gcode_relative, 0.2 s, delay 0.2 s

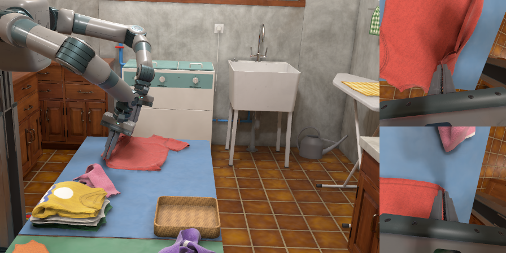R 444 -276 829, -34 0 -94, -94 7 34, 5. L 507 -12 864, -25 -12 -96, -87 -41 28, 3. Base. Camera 756 -1936 1476, 1 95 -30, 100 0 3

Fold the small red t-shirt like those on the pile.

T1 G91 G1 X8.3 Y-1.1 Z-5.4 A0.3 B4.2 C0.0 S6.9
T2 G91 G1 X17.7 Y2.5 Z-12.9 A-2.1 B2.8 C4.9 S5.7
